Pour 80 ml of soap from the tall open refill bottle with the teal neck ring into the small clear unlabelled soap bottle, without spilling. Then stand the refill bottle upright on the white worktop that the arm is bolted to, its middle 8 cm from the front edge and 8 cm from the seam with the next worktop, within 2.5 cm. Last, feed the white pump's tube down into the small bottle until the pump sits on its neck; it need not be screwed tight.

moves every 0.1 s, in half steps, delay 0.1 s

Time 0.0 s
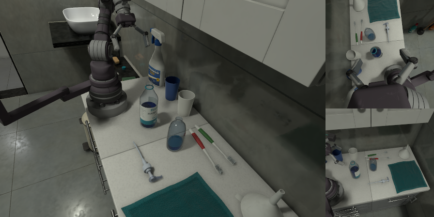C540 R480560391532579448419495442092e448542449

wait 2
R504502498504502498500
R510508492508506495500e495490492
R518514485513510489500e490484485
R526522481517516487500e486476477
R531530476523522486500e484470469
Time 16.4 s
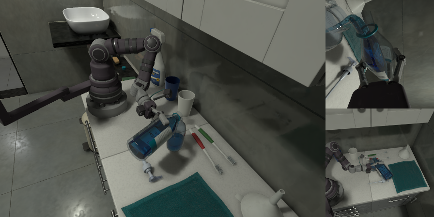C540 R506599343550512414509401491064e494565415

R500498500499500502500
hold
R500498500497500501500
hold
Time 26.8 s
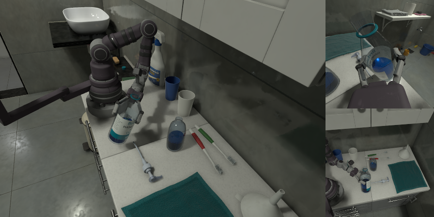C540 R477602360483521404406466509064e489554424

R459504529502542466500
R459510529502542466500
R463520527501540468500
R467526524501538471500
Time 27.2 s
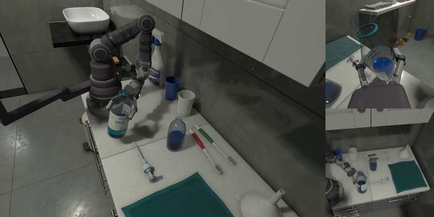C540 R471602364467527410406483530064e487549423

R473530521502534473500
R478532517502528478500
R484530511502520485500
R491524506
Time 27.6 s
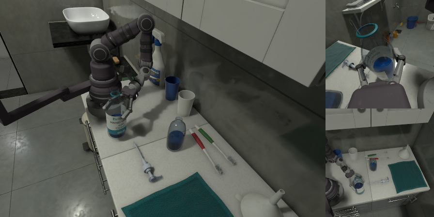C540 R466606367455533417412497547064e487549421

R496518502
R499512502
hold
hold
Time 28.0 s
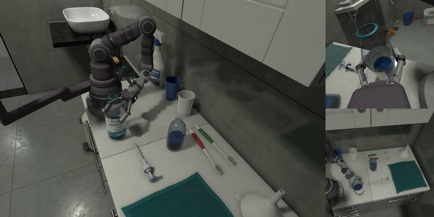C540 R465610368452535420414500551064e488551420

R500500500501500498500
hold
hold
hold
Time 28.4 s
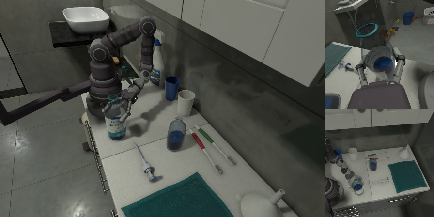C540 R465610368452536420414500551064e488551420

R500502500500500500528
hold
hold
hold
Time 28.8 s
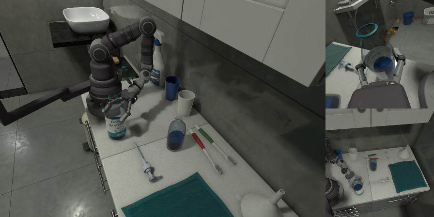C540 R465610368452536420414500551064e488551420

hold
hold
hold
hold
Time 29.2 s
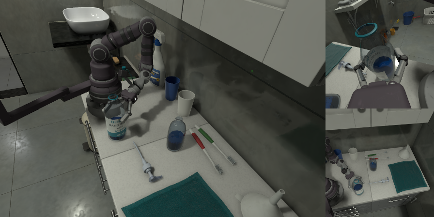C540 R465610368452536420414500551074e489552420

hold
hold
hold
hold
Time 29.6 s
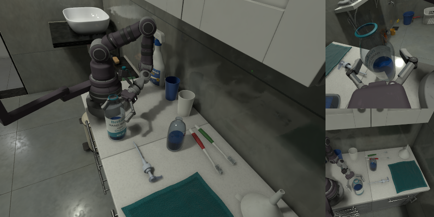C540 R465610368452536420414500551092e489552420

R503498507501500498500
R508494514
R517492529504500498500
R526490542507500497480
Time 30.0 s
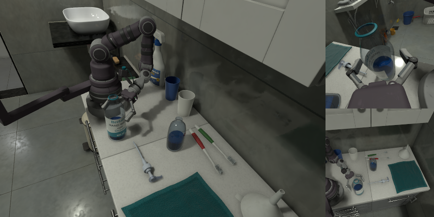C540 R465610369452536420414500551092e488551421

R540490550509498496500
R553492551512496496460
R570498540515492495500
R581506525518488497460
